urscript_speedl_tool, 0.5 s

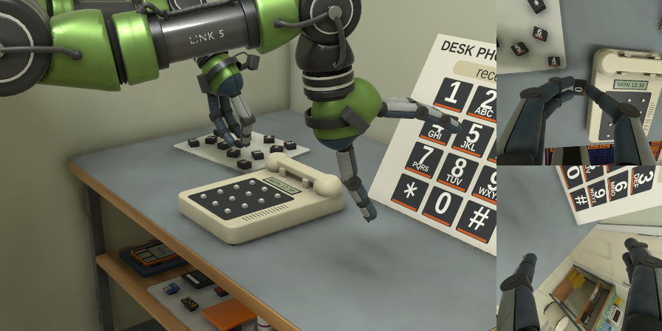R 190 327 847, 71 68 17, 66 -73 15, 126, tips 0 -75 146, 12 74 147, -12 74 147. L -26 410 1228, 24 97 4, 54 -10 -83, 14, tips 0 17 145, 12 -15 147, -12 -15 147. Base. Camera 1339, -1 35 93, 100 3 0

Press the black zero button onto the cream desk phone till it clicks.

speedl(in_tool([0.000, 0.000, 0.000, 0.00, 0.00, 0.00]), a=5) # right
rq_move(0) # right
set_thumb([0.000, 0.000, 0.000]) # right
set_index([0.000, 0.000, 0.000]) # right
set_middle([0.000, 0.000, 0.000]) # right
speedl(in_tool([-0.126, 0.189, -0.013, -0.11, -0.23, 1.97]), a=5) # left
rq_move(255) # left
set_thumb([0.000, 0.000, 0.000]) # left
set_index([0.000, 0.000, 0.000]) # left
set_middle([0.000, 0.000, 0.000]) # left
set_base([0.000, 0.000, 0.000])
